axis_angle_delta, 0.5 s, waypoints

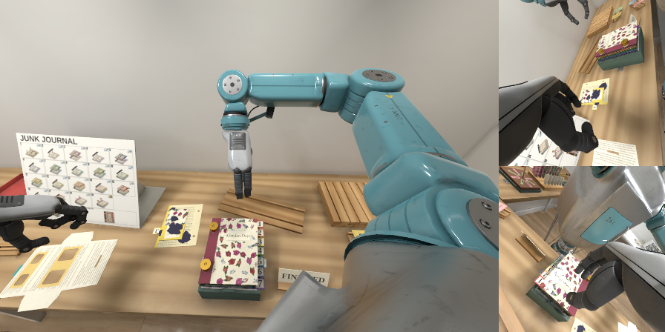R 370 -257 239, 0 0 -100, -75 66 0, 37, tips 15 21 124, 24 73 126, 7 72 125. L 548 102 202, 0 0 -100, -1 100 0, 20, tips 17 -22 106, 17 -71 108, 6 -43 74. Base. Head -43 40. Camera 135 -58 560, 56 -52 -64, -68 -73 0

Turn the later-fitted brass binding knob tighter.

done
